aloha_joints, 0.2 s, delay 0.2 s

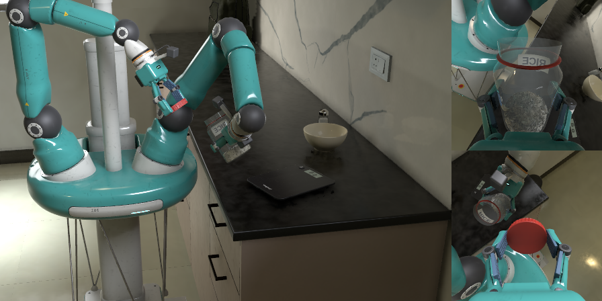R joints -66 14 111 -19 38 -159, 283 173 275, 31 50 -81, 82 -57 -4, 70. L joints 16 20 109 -19 105 32, 243 325 154, -84 -9 -54, -33 87 37, 79. Torso joints 509. Camera 1849 2 770, -91 18 -37, 19 98 0
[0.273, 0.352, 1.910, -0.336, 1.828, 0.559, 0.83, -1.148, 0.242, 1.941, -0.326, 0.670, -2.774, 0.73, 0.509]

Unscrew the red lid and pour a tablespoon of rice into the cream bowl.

[0.393, 0.267, 2.093, -0.704, 1.777, 0.413, 0.76, -1.149, 0.242, 1.941, -0.328, 0.670, -2.772, 0.64, 0.509]
